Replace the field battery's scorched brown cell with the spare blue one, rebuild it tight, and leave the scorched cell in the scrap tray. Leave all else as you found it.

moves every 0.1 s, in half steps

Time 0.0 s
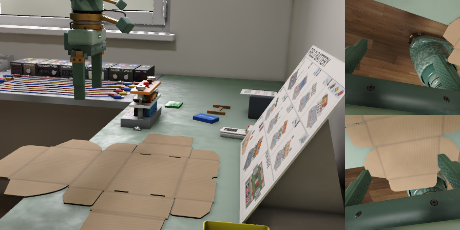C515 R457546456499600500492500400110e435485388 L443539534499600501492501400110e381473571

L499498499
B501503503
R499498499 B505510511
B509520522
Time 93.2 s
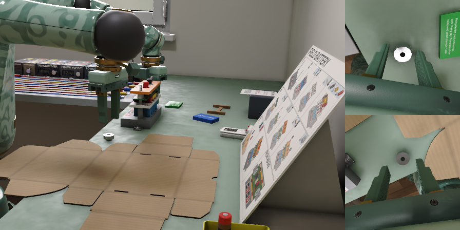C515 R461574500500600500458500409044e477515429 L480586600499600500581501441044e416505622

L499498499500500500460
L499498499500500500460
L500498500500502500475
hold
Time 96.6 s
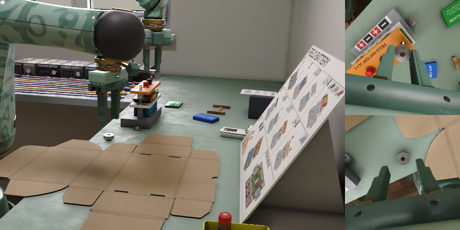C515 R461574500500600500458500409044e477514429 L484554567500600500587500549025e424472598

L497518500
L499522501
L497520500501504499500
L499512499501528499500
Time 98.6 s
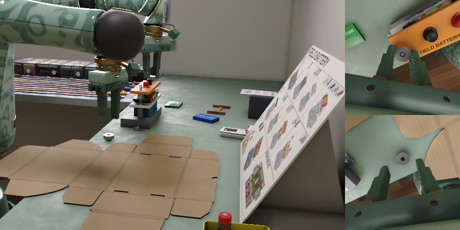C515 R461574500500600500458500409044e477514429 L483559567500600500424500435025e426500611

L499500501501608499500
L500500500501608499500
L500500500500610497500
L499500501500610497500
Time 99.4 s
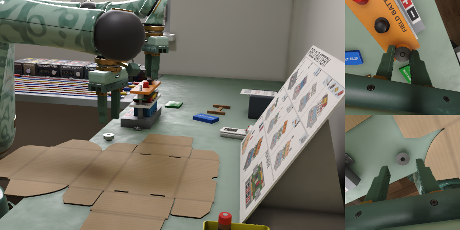C515 R461574500500600500458500409044e477514429 L484559567499600500449499586025e426514610

L497498503500608497500
L497498503500610497500
L497496503500610497500
L497496503500608497500
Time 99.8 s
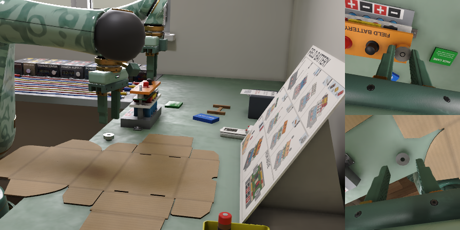C515 R461574500500600500458500409044e477514429 L484559567500600500519500598025e427520609

L497494503500608497500
L497492503501608499500
L497492503501608499500e503528487
L498490506501600499500e503528484
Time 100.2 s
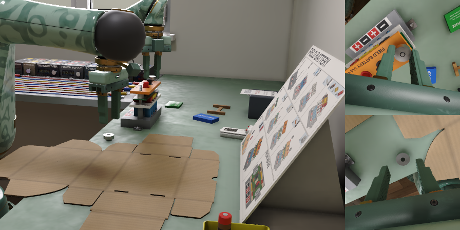C515 R461574500500600500458500409044e477515429 L484559567500600500585500553025e427527606

L498488506501584499500
L499488504500550497500
L499488504500518497500
hold
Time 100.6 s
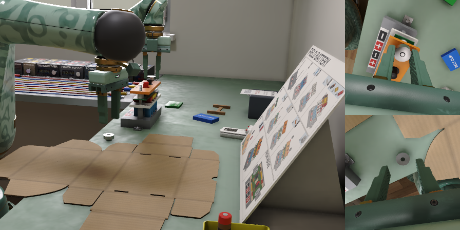C515 R461574500500600500458500409044e477514429 L484559567500600499600500505025e427530604

hold
R496510502 L498488506501500499519
R493520502 L498486506
R493530502 L497480500
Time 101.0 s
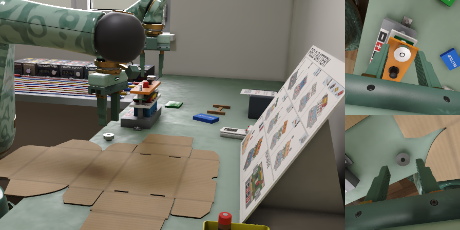C515 R460576500500600500458500409044e477516430 L483557568500600500600500505044e427529605

R496538502 L499472499501498501500
R497536500 L499458501501496501500
R497528500 L499450504500494500520
R500518500 L498460511500490500500
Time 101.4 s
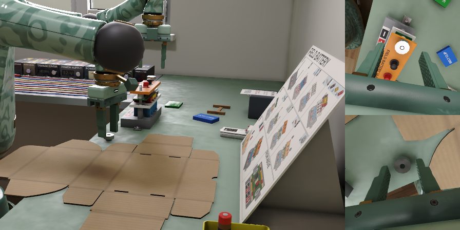C515 R460583500500600500458500409044e476520431 L483551568500600500600500507058e428521606

R500512500 L498478520500484500500
L499490531500476500500
R499500499500500500460 L498496538500470500500
R499498499500500500460 L498498541500468500500
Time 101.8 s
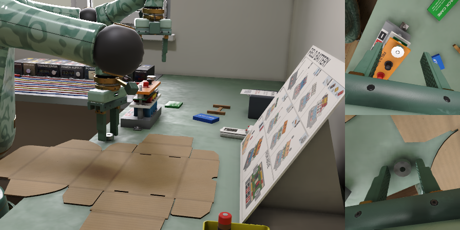C515 R460586500500600500458500409035e476521430 L483546574500600500597500524064e426518610

R500498500500500500465 L498498541500466500500
L497498543500466500500
R499496501 L497498543500466500500
R497484500 L498498544500466500500
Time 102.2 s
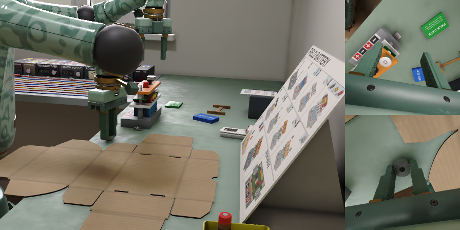C515 R460585500500600500458500409025e476521430 L483546584500600500588500548064e423516615

R499466499 L498498541500466500500
R500442500500498500500 L498498541500468500500
R502420504500496500500 L498498541500468500500
R506406511500492500500 L498500538500470500500
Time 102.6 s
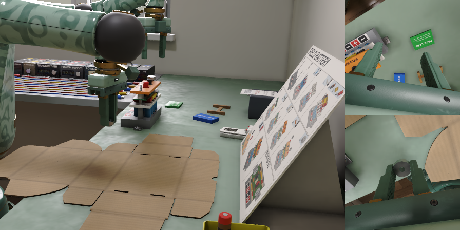C515 R460576500500600500459500409025e477514430 L483546592500600500575500566064e419514618

R511400521500486500500 L498500536501472499500
R517414532500478500500 L499498526501480499500
R522434541500470500500 L498498517500488500500
R525460547500466500500 L499498507500494500500
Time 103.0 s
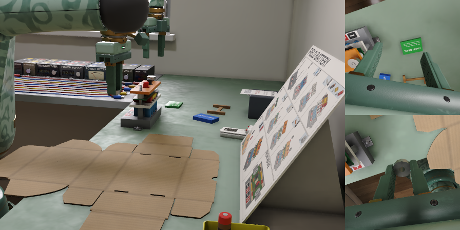C515 R463557506500600500472500404025e478501436 L483546599500600500562500579064e417514620

R526480549500464500500 L499498501
R526492549500464500500
R527496551501464499500
R527500551501462499500e500498548
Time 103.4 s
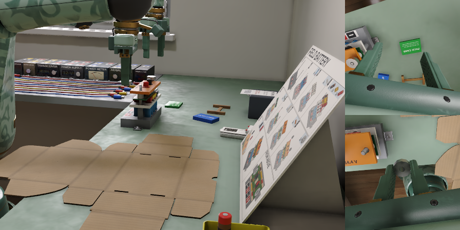C515 R470553518499600500502500400025e479497446 L483546599500600500560500580064e417514620

R527500551501464499500
R525500547501466499500
R522498541500468497500
R517498532500476500500
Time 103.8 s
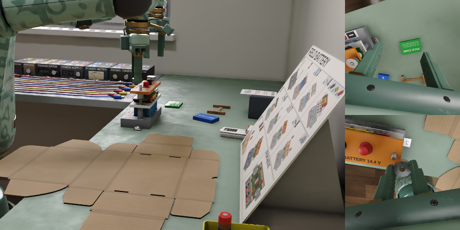C515 R476553528500600500528500404025e478496456 L483546599500600500560500580064e417514620

R511498521500482500500
R505498510501474499500
R500498503501462499500
R499498499500456500500
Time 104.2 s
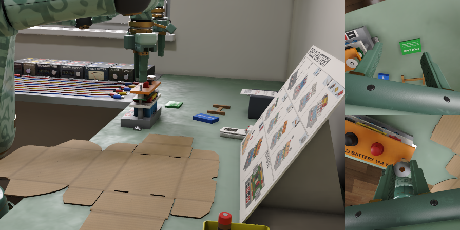C515 R478553531500600500548500412025e478495459 L483546599500600500560500580064e417514620

R499500499500458500500
R499500499500474500500
hold
R499498499500498500500
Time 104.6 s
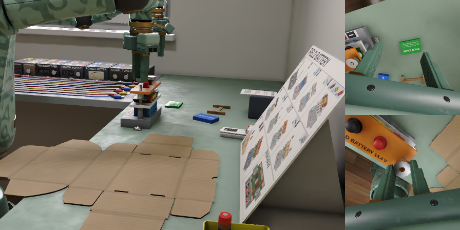C515 R478553531500600500565500424025e477494459 L483546599500600500560500580064e417514620

hold
hold
R499508499 L500500500500474500480
R497518497499502499500 L500500500500444500500
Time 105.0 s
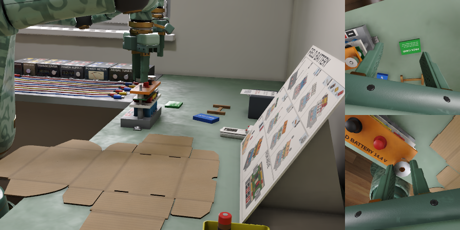C515 R477554531500600500565500424025e478495459 L483546599500600500554500584046e417513620

R497522497 L499498499499420501500
R499524499500504500500 L499498499499406501500
R499514499500526500500 L500498500500400500500
R497504500500552500500 L499498499500398500500
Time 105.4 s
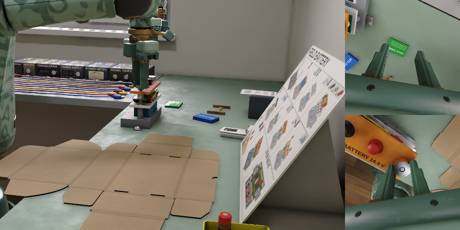C515 R478558531500600500558500419025e478497459 L483546599500600500490500600044e416508622

R497500500500578500500e503522500 L497498500500398500500
R500500500501596499500 L497498500499398501500
R500500500501602499500 L499498499499396501500
R499500499501604499500 L499498499500396500500
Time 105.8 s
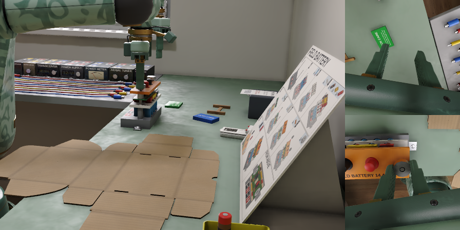C515 R477558531500600500506500400025e478501459 L483546599500600500430500571044e415502622

R499500499501604499500 L500498500500398500500
R499500499501604499500 L500498500499398501500
R499500499503604500500e501530499 L499498499499398501500
R500500497503604500500 L500498497500398500500
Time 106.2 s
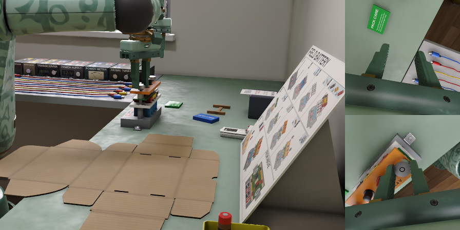C515 R478558531500600500426500432025e479506459 L483547600500600500400500491044e414497622

R500500497503604500500 L500496497500396500500
R498500496501604499500 L497496497499396501500
R498500496500606500500 L497498497499398501500
R497500497500606500500e499530504 L500498497499398501500
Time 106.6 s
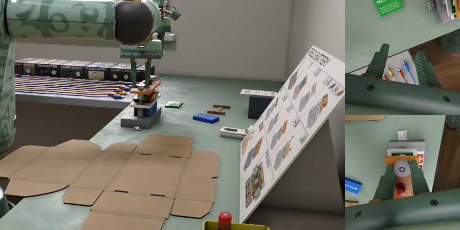C515 R478558531500600500400500494025e479510459 L483546600500600500429500430044e414491621

R497500497500604500500 L500498497500398500500
R496500496501602499500 L499498499500398500500
R496500496501604499500 L499498499499398501500
R496500496500604500500e499516501 L499498499499400501500
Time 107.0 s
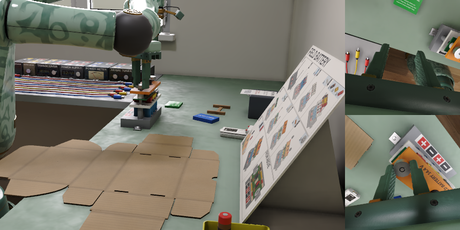C515 R478558531501600500433500574025e478516460 L483547599500600500507500400044e414486620

R494500498500604500500e499504501 L497496497500414500500
R494500498501604501500e500498500 L497496497500434500500
R496500499501602501500e500500500 L499498499500464500500
R496500499501602501500e500502500 L497498500500488500500
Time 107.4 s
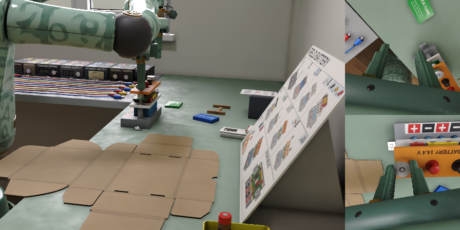C515 R478558531501600500495500600025e478516460 L483546599500600500553500415044e414483618

R496500499501604501500e500502500 L497498500
R494500500501604501500e500504500
R496498502503604500500e500504500
R496496502503602500500e500502500
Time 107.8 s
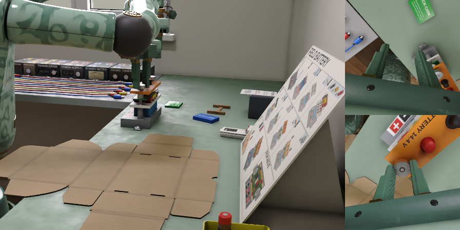C515 R478558531500600499574500567025e478516460 L483546599500600500555500416044e413483618

R496496502503602500500e500502500
R497494503501604499500e500500500
R497492503501604499500
R497492503503602497500
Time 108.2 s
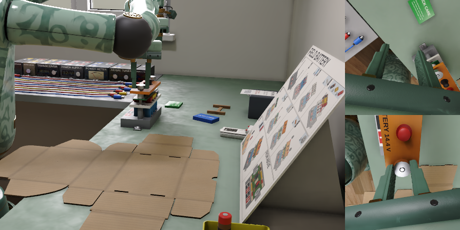C515 R478558531499600499600501496025e478518460 L483546599500600500555500416044e413483618

R499490504503594497500
R500488503503582497500
R500488503501550499500
hold
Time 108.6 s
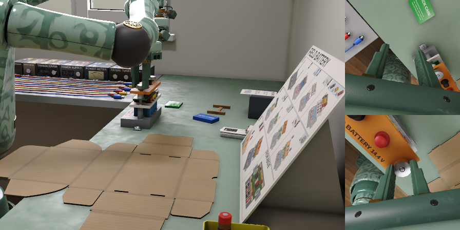C515 R478558531499600499582500442025e477522461 L483546599500600500555500416044e413483618

hold
hold
R500490503501460499519
R500490503501420499500
